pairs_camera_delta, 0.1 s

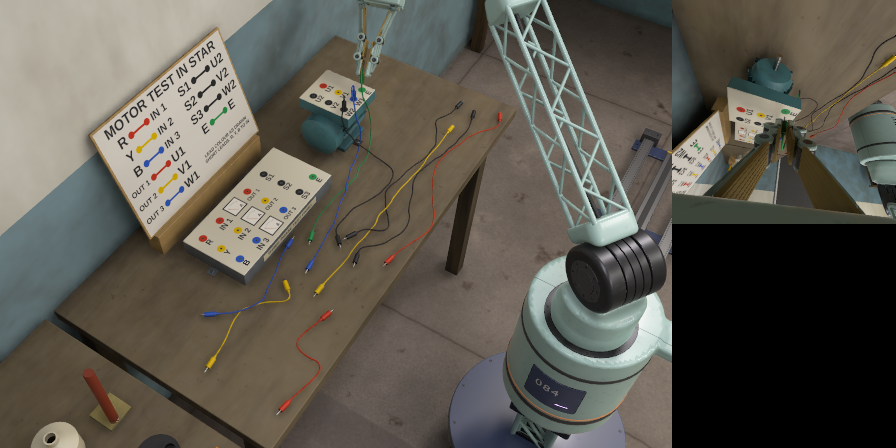R 74 -403 1943, -21 97 15, 95 24 -20, 9. Base. Camera 2281, -1 -62 -78

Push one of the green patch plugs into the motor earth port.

position x=+0 y=+1 z=+1 rotation rx=+0.6 ry=+0.1 rz=-0.1 grip=-9
